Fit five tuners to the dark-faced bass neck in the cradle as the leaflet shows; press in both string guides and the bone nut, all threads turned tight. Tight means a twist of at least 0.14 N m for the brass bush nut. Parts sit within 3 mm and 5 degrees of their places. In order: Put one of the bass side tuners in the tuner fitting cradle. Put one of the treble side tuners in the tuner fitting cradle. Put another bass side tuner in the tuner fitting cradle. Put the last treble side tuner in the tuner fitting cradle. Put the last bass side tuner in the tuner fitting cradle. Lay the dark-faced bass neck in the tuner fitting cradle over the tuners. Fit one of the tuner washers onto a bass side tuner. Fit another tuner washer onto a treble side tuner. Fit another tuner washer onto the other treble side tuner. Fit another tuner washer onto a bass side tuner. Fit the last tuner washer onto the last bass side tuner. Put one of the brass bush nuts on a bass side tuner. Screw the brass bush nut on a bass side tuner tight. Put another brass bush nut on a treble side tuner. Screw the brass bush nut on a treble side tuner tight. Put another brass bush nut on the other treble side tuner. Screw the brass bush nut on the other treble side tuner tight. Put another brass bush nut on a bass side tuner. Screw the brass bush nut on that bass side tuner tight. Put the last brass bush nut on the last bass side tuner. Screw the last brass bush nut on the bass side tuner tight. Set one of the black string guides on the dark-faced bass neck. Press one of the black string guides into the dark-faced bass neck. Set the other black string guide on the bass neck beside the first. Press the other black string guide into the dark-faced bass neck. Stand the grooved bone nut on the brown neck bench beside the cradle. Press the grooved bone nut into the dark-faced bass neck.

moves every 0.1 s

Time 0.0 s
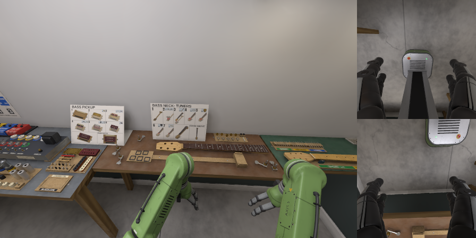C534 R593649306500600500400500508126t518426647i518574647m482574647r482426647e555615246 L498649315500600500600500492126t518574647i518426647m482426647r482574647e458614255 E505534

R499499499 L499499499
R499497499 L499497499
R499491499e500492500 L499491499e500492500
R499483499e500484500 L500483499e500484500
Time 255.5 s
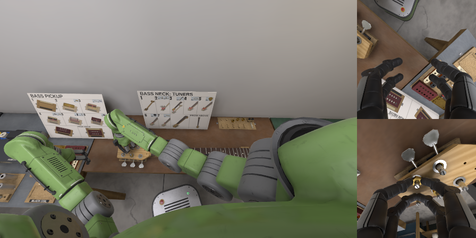C557 R421677316489598483585501448013t517487645i518515645m482505645r482496645e494615286 L374659288500600500422500437055t519536647i518464647m482464647r482535647e432614241 E484557

hold
hold
R501500500500500500500
hold
hold
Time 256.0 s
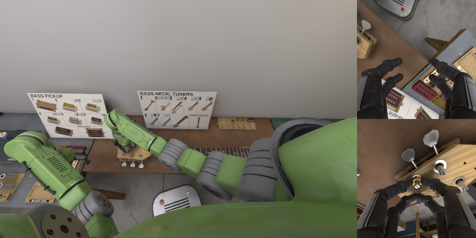C557 R421677316490598483586500449012t517487645i518516645m482505645r482496645e494615286 L374659288500600500422500437055t519536647i518464647m482464647r482535647e432614241 E484557

R501500499
R501499500500500500500t501523487i499465480
Ri499465480
Rm500468477r500532477
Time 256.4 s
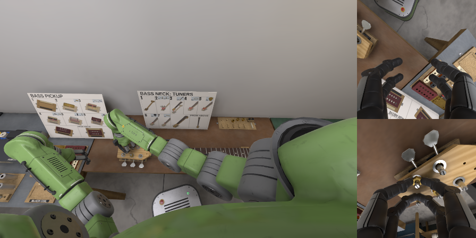C557 R422677316490598483586500449012t518487645i518516645m482505645r482496645e494614286 L374659288500600500422500437055t519536647i518464647m482464647r482535647e432614241 E484557

Rr500531477
R501499499500500500500t501523488i500464480m500469477
Rm500470478r500530477
Rt500515492i500468482m500472479r500528478
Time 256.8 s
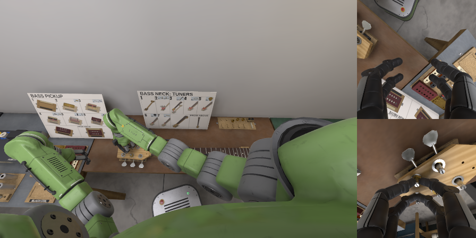C557 R421676316490598483586500449004t518493643i518513645m482505644r482496645e493614286 L374659289500600500422500437055t519536647i518464647m482464647r482535647e432614242 E484557

R501503500t500517490i500468481m500472478
Rt500517491m500473479
Rt500511494i500474487m500482486r500519486
Rt500499500i500491496m500502498r500498498
Rt500489503i500504501m500518503r500480503
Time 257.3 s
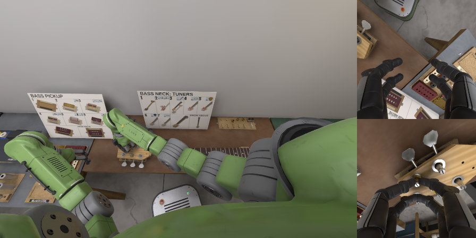C557 R421676316490598483586500449005t518492643i518513645m482506642r482496642e493614287 L374659289500600500422500437055t519536647i518464647m482464647r482535647e432614242 E484557

Rt500488504i500507502m500521505r500478505
Rt500487504i500508502m500516504r500483504
R501501499i500507502m500506501r500493501
R501490498499503501500t500498500m500500501r500499500
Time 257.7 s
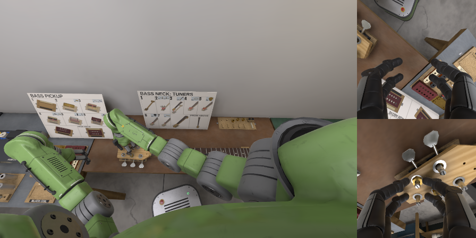C557 R422676316490598483586500449023t518480647i518519646m482524646r482476646e494614286 L374659288500600500422500437055t519536647i518464647m482464647r482535647e432614241 E484557

R502480497t500505499i500495499m500498499r500503499
R505472498500503501500t500513496i500483494m500487495r500514495
R511469500500505500500t500501500i500499500m500501500r500499500
R525474505500513499500t500499501i500501501m500501501r500499501
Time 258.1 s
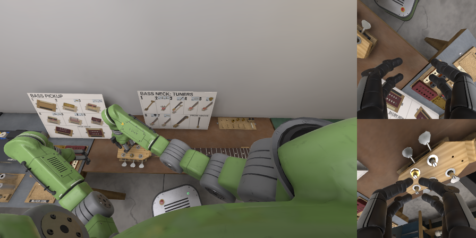C557 R423668315488598483584501445009t518487645i518512644m482518644r482483644e496614285 L374659288500600500422500437055t519536647i518464647m482464647r482535647e433614241 E484557

R539482509501521499500t500493502i500509503m500503503r500496503
R553489512501528498500
R561491515501533497500
R565492516501535497500r500501500
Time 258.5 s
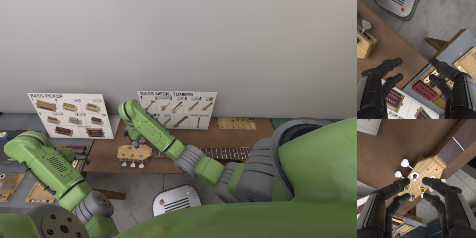C557 R443660321484598491556501417023t518480646i518519647m482521647r482479647e512620281 L374659288501600500422501437055t519536647i518464647m482464647r482535647e433614241 E484557

R565493515500535497500
R564494515500535496500m500499500r500501500
R564494516500536496500
R564493516499536496500r500501500
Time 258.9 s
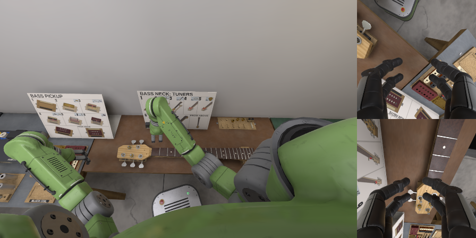C557 R470657328484599499507501400024t518480646i518520647m482520647r482480647e527624274 L374659288501600500422501437055t519536647i518464647m482464647r482535647e432614241 E484557

R565493516499535496500
R565493516499535496500
R565494516499536496500
R565494516498536496500
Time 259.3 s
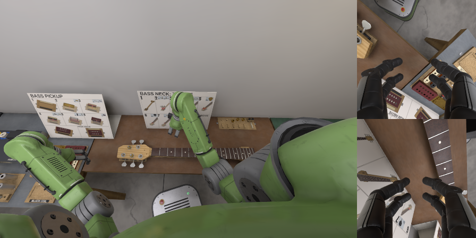C557 R497654335489599505457500410024t518480646i518520647m482520647r482480647e535623269 L374659288501600500422500437055t519536647i518464647m482464647r482535647e432614241 E484557

R565493516498536497500
R565494516498535497500
R565495517498535497500
R564497517498533497500
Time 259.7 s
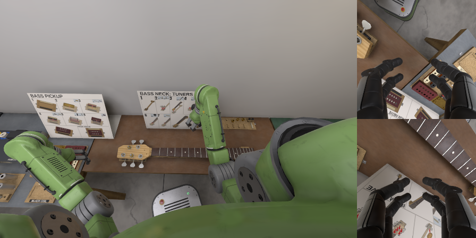C557 R524651342495600506418499442024t518480646i518520647m482520647r482480647e539621270 L374659288500600500422500437055t519536647i518464647m482464647r482535647e432614241 E484557

R565499517498531497500
R565503518498528498500
R564507519499525498500
R564513519499522498500
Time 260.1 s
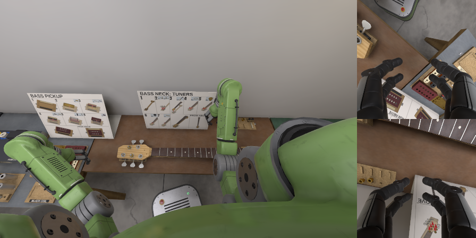C557 R547652349498600504403499476024t518480646i518520647m482520647r482480647e544620277 L374659288500600500422500437055t519536647i518464647m482464647r482535647e432614241 E484557

R562517519499518499500
R560522520499513499500
R558526520500509499500
R555528519501506499500
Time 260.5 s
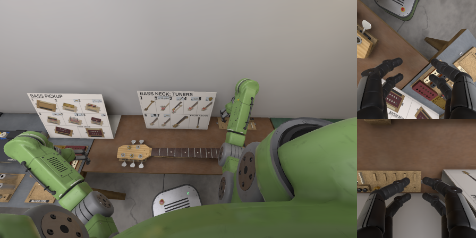C557 R575661358499600502400499500024t518480646i518520647m482520647r482480647e552624288 L374659288500600500422500437055t519536647i518464647m482464647r482535647e432614241 E484557

R550528517501505499500
R539527513501504498500
R526526509
R514524504501501499500
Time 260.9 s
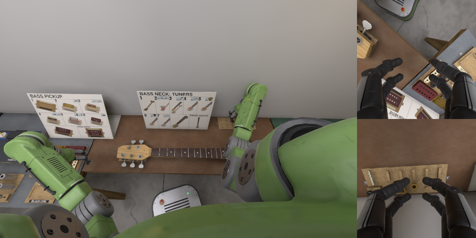C557 R591673364500600502400500505024t518480646i518520647m482520647r482480647e559625295 L374658288500600500422500437055t519536647i518464647m482464647r482535647e431614241 E484557

R506522501
R502514500
Re498486496
hold
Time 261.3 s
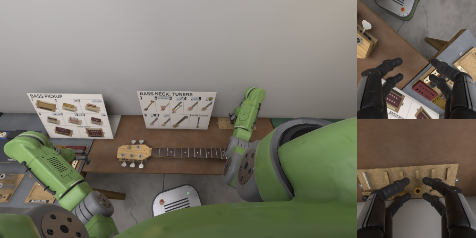C557 R593680365500600502400500506024t518480646i518520647m482520647r482480647e560626295 L374659288500600500422500437055t519536647i518464647m482464647r482535647e432614241 E484557

hold
Re498484497
hold
R499500498
R498500498
hold
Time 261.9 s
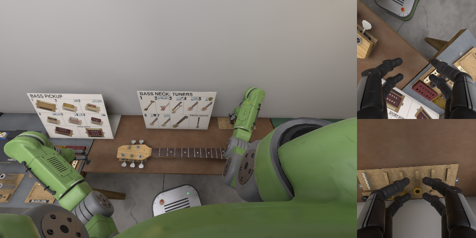C557 R593680365500600502400500506024t518480646i518520647m482520647r482480647e559627295 L374659288500600500422500437055t519536647i518464647m482464647r482535647e432614241 E484557

hold
hold
R500503499500496500500
R500506500500492500500
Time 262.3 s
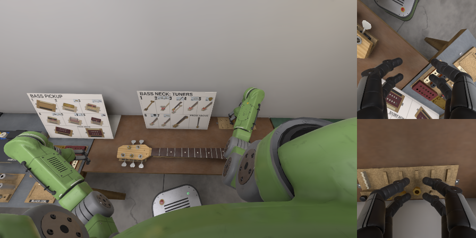C557 R593681365500600502400500502024t518480646i518520647m482520647r482480647e559627295 L374659288500600500422500437055t519536647i518464647m482464647r482535647e432614241 E484557

R501508500500491500500
R501507500501493500500
R501507499501496500500
R500507498
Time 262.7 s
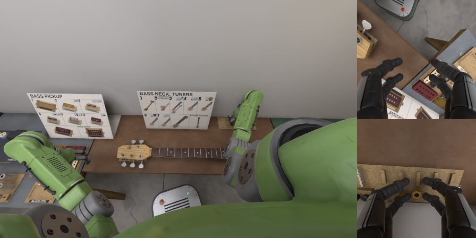C557 R593684365500600503400500493024t518480646i518520647m482520647r482480647e559627295 L374659288500600500422500437055t519536647i518464647m482464647r482535647e432614241 E484557

R500505499
R500502499
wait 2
Rt500502500i500497500m500497500r500503500
Rt500505500i500495500m500495500r500505500
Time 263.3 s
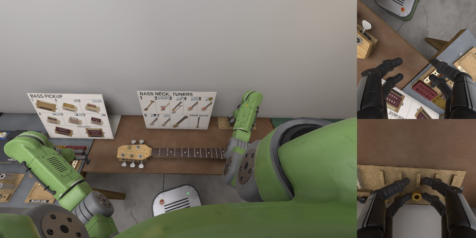C557 R593685365500600503400500493024t518480646i518520647m482520647r482480647e559628294 L374659288500600500422500437055t519536647i518464647m482464647r482535647e432614241 E484557

Ri500495500m500495500r500505500
Rt500505500i500495500m500495500r500505500
Rt500501500i500497499m500497499r500503499
R499500499t500503498i500494497m500492496r500508496
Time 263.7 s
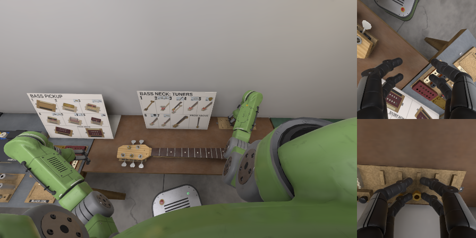C557 R593685365500600503400500493012t518486646i518514647m482516647r482484647e559628294 L374659288500600500422500437055t519536647i518464647m482464647r482535647e432614241 E484557

Rt500503498i500494497m500491496r500509496
hold
hold
hold
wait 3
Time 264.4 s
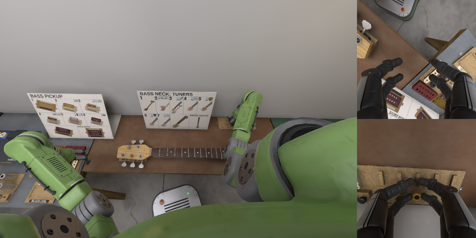C557 R593686365500600503400500493005t518489645i518510644m482516646r482485646e559628294 L374659288500600500422500437055t519536647i518464647m482464647r482535647e432614241 E484557

hold
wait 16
R500489499
R500480499500499500500t500499501i500499500m500494498r500506498
R497477497500497500500t501500500i500499500m500492498r500507498
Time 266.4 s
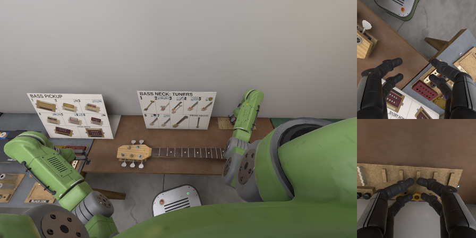C557 R593682365500600503400500493004t518489645i518508644m482516646r482485646e559627294 L374659288500600500422500437055t519536647i518464647m482464647r482535647e432614241 E484557

R492479493499494500500t501500500m500492497r500508497
R482482488499487500500t500501499
R472486482500479500500m500492497
R460491475500470500500
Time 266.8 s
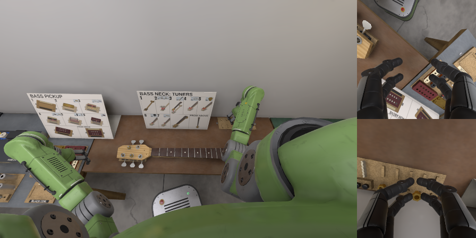C557 R588675362500600503402500479003t519489644i518508644m482516646r482485646e556628290 L374658288500600500422500437055t519536647i518464647m482464647r482535647e432614241 E484557

R450493469499463500500
R444494468499458500500
R441494470499456501500
R439495473499456501500
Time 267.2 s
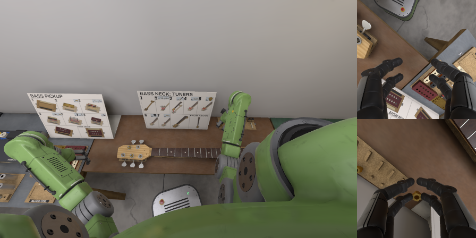C557 R564671349499600503433501426003t518489644i518508644m482516646r482485646e546630276 L374659288500600500422500437055t519536647i518464647m482464647r482535647e432614241 E484557

R438495477499456501500
R437495480499455501500
R436495482499455501500
R436495484499455501500
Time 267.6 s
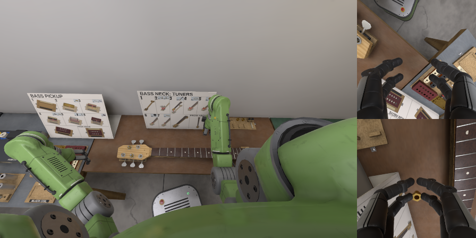C557 R537669340498600501492501400003t518489644i518508644m482516646r482485646e541628266 L374659288500600500422500437055t519536647i518464647m482464647r482535647e432614241 E484557

R436494486499455501500
R435494487499455501500
R435494488499455501500
R435494488500455501500
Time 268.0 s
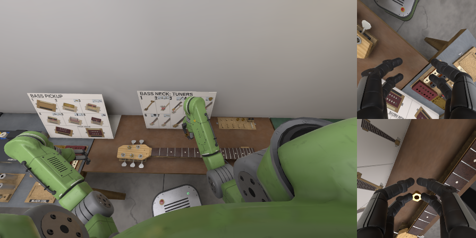C557 R510666335499600498554499416003t518489644i518508644m482516646r482485646e537625267 L374659288500600500422500437055t519536647i518464647m482464647r482535647e432614241 E484557

R435494489500456502500
R435494489499456502500
R435493489499455501500
R434493488500455501500
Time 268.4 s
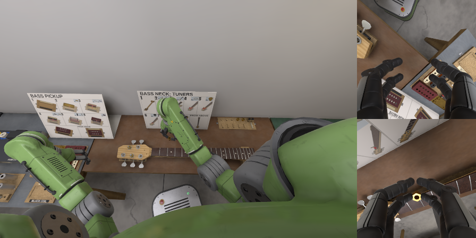C557 R483664331501600497594498466003t518489644i518508644m482516646r482485646e528621274 L374659288500600500422500437055t519536647i518464647m482464647r482535647e432614241 E484557

R434493488500455502500
R435494488499455502500
R436494488500456501500
R437493488500457502500
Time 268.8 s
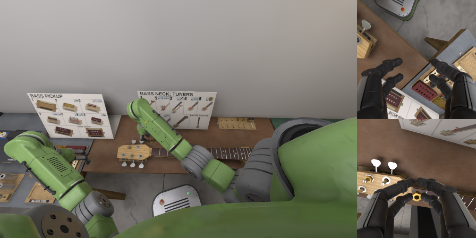C557 R455662326503600497595498530003t518489644i518508644m482516646r482485646e513614280 L374659288500600500422500437055t519536647i518464647m482464647r482535647e432614241 E484557

R441495489500460502500
R453501491500467502500
R465508493500475502500
R481515496500485502500
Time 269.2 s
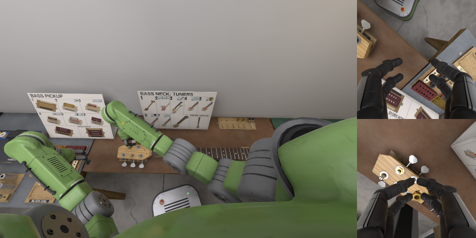C557 R435662322503600498570499571003t518489644i518508644m482516646r482485646e499608284 L374659288500600500422500437055t519536647i518464647m482464647r482535647e433614241 E484557

R492518498
R499513498501498501500
hold
R501500499
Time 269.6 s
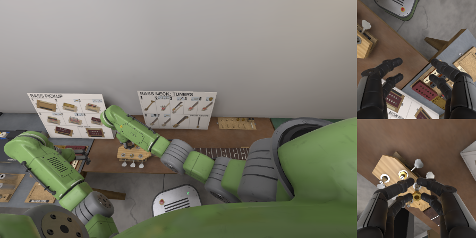C557 R432668322503600498566499575003t518489644i518508644m482516646r482485646e497610283 L374659288500600500422500437055t519536647i518464647m482464647r482535647e433614241 E484557

hold
hold
hold
R502499500
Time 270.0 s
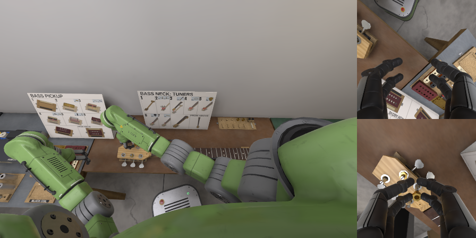C557 R432668322502600499566499575003t518489644i518508644m482516646r482485646e497610283 L374659288500600500422500437055t519536647i518464647m482464647r482535647e433614241 E484557

R503499500
hold
hold
hold
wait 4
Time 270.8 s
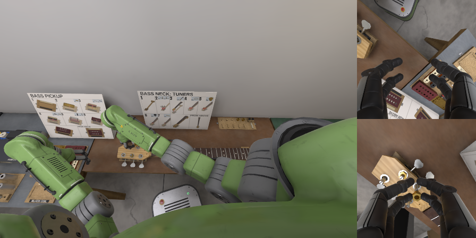C557 R433668322502600499566499575003t518489644i518508644m482516646r482485646e497610283 L374659288500600500422500437055t519536647i518464647m482464647r482535647e433614241 E484557

R501502499
R501505498
R501505498
R502504499
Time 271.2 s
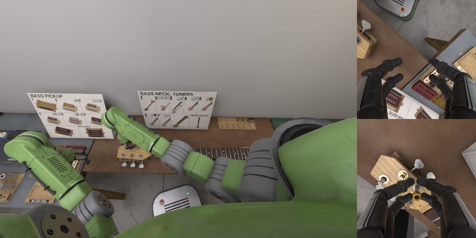C557 R432669322503600499566499575003t518489644i518508644m482516646r482485646e497611283 L374659288500600500422500437055t519536647i518464647m482464647r482535647e433614241 E484557

R502502500
R501502500
hold
R501500499
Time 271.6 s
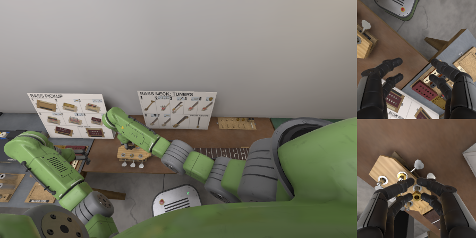C557 R432671322502600499566499575003t518489644i518508644m482516646r482485646e497611283 L374659288500600500422500437055t519536647i518464647m482464647r482535647e433614241 E484557

R501500498
R502501498
R502504499
R502507500
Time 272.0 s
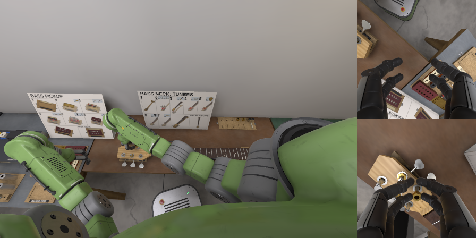C557 R432672322502600499566499575003t518489644i518508644m482516646r482485646e498612283 L374659288500600500422500437055t519536647i518464647m482464647r482535647e433614241 E484557

R501509501
R501509501
R502506501
R502503500
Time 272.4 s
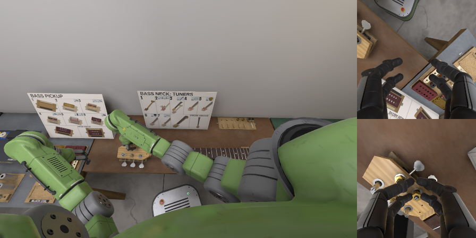C557 R433675322503600498566500575003t518489644i518508644m482515646r482484646e498613284 L374659288500600500422500437055t519536647i518464647m482464647r482535647e433614241 E484557

R501502500
R501501499
R501500499
hold
R502500500
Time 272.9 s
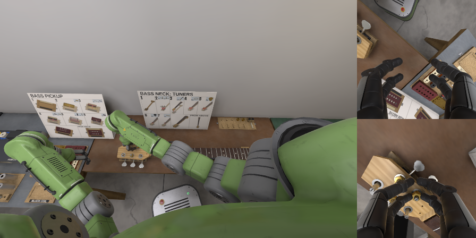C557 R433676322502600499566499575003t518489644i518508644m482515646r482484646e498613283 L374659288500600500422500437055t519536647i518464647m482464647r482535647e432614241 E484557

R502500500
R501501499
R501502499500504500500
R504502501500523500500
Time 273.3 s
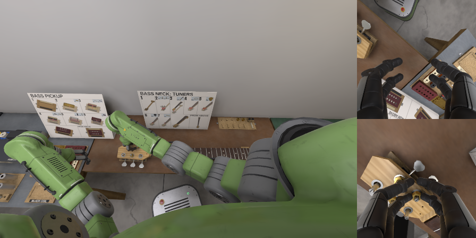C557 R433677322503600498568499574003t518489644i518508644m482515646r482484646e498613283 L374659288500600500422500437055t519536647i518464647m482464647r482535647e433614241 E484557

R507501503500544501500
R509500503500554501500
R510500501500557500500
R510501499500557500500
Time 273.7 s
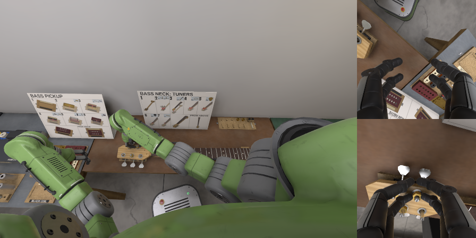C557 R435677323500600497599500511003t518489644i518508644m482516646r482485646e500617283 L374659288500600500422500437055t519536647i518464647m482464647r482535647e432614241 E484557

R510500498500557500500
R510500496500557500500
R509500494500557500500
R507500492500557500500
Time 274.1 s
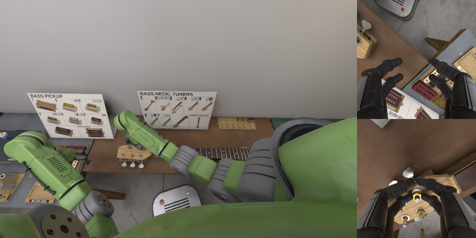C557 R439677322498600498575500433003t518489644i518508644m482516646r482485646e505621281 L374659288500600500422500437055t519536647i518464647m482464647r482535647e432614241 E484557

R505500491500557499500
R503500491500557499500
R501500490500557500500
R500500490500558500500
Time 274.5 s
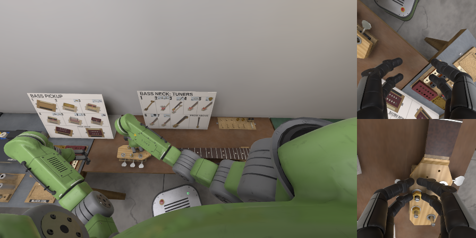C557 R440677319498600500500500400003t518489644i518508644m482516646r482485646e507625278 L374659288500600500422500437055t519536647i518464647m482464647r482535647e432614241 E484557

R498500491500557500500
R496500492500557500500
R494500493500557500500
R493500494500557500500
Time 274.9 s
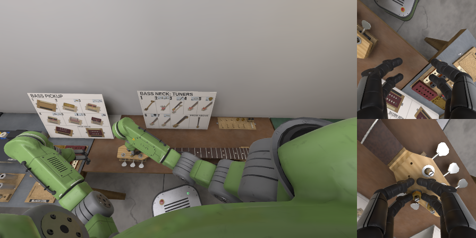C557 R439677316499600502426500433003t518489644i518508644m482516646r482485646e506627277 L374659289500600500422500437055t519536647i518464647m482464647r482535647e432614242 E484557

R492500496500557500500
R491500498500557500500
R491500500500557500500
R492500502500557501500
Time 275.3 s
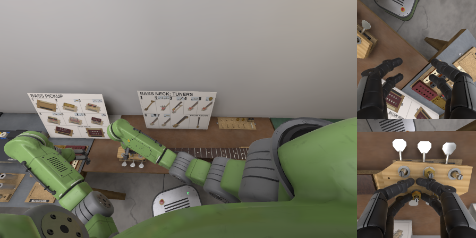C557 R436677315501600502400501500002t518489644i518507644m482515646r482484646e502626278 L374659289500600500422500437055t519536647i518464647m482464647r482535647e432614242 E484557

R493500503501553501500
R496500502500534500500
R499500501500513500500
hold
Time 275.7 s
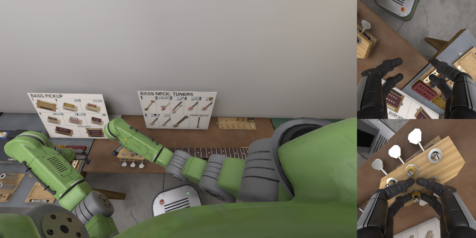C557 R433677315502600502419501558002t518489644i518508644m482515646r482484646e500625279 L374659288500600500422500437055t519536647i518464647m482464647r482535647e433614241 E484557

hold
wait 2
R501499500t500499501i500501500m500494498r500508498
R501498500t500496501i500505501m500498499r500504499
R501494500t500493502i500510502m500503500r500499500
